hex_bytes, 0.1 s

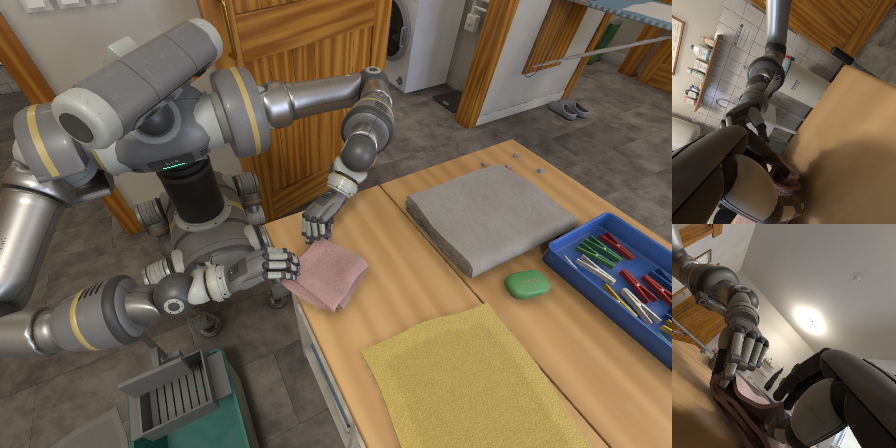R -89 523 361, 80 56 23, 54 -83 16, 15, tips 13 26 104, 18 54 105, 3 54 105, -11 52 102, -23 53 92. L -37 544 440, 2 92 -40, 81 22 54, 10, tips 13 -23 105, 13 -55 105, 5 -36 61, -8 -34 54, -18 -33 49. Camera 563, 0 74 67, 100 0 0

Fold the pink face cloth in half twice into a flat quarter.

7FC7F5800800800800E4580080E7FF8007F48018017F1801800800800800800800800800800800800800E40800800800800800800800800800800800800800800800
